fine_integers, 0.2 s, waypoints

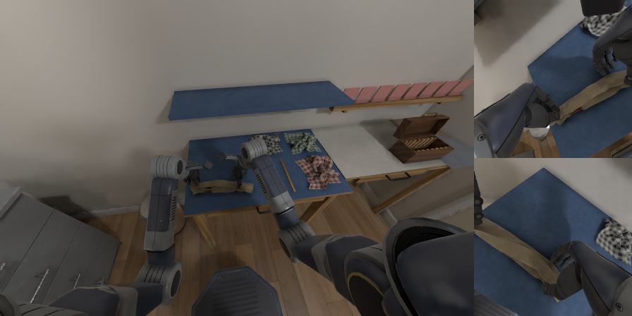R 493 -71 841, -35 13 -93, 94 6 -35, 46, tips 15 17 124, 21 78 125, 4 78 125, -12 77 122, -28 80 110. L 485 100 888, -12 -6 -99, -99 7 12, 0, tips 15 -41 125, 21 -55 126, 4 -49 126, -13 -47 121, -28 -49 109. Base. Head -9 49. Camera 111 -12 1442, 65 -10 -75, -15 -99 0
49331,-7060,84141,-19332,-19980,2111,4640,1487,1653,12438,2081,7787,12497,413,7800,12489,-1230,7748,12156,-2765,8013,10957,48540,10017,88791,20563,-21978,-630,0,1543,-4143,12538,2147,-5455,12648,412,-4851,12633,-1255,-4671,12141,-2808,-4937,10942,0,0,0,-1486,8495

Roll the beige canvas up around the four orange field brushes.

49320,-7051,84143,-19334,-19982,2112,4632,1497,1737,12438,2084,7848,12496,415,7855,12523,-1227,7757,12154,-2758,8031,10954,47522,10170,88737,20800,-22287,80,0,1613,-5877,11874,2020,-4332,12224,491,-4236,12262,-1250,-4691,12111,-2710,-5011,10935,11,14,-4,-1506,8501
